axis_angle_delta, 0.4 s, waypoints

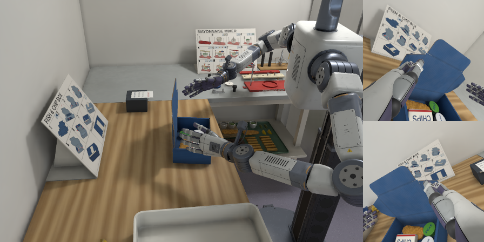R 451 -155 178, 8 93 -36, 100 -7 4, 29, tips 55 104 74, 27 143 97, 4 153 102, -18 145 98, -39 121 88. L 445 144 161, 4 -96 -29, -100 -2 -7, 29, tips 55 -104 74, 26 -143 97, 4 -153 102, -18 -144 97, -40 -123 85. Base. Camera 502 1120 797, 4 -86 -51, -100 -5 1

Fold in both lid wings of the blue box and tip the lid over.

right position: 0.7 -0.5 1.5; rotation: 0.80 -0.08 -0.59 18.8; gripper: 3.0; thumb: 0.1 0.0 0.0; index: 0.0 0.0 0.0; middle: 0.0 0.0 0.0; ring: 0.0 -0.1 0.1; little: 0.0 0.2 -0.3
left position: 1.1 1.5 2.3; rotation: -0.70 0.11 0.71 17.6; gripper: 2.9; thumb: 0.1 0.0 0.1; index: 0.0 0.0 0.0; middle: 0.0 0.0 0.0; ring: 0.0 0.0 0.1; little: 0.0 0.0 0.0
base: 0.0 0.0 0.0
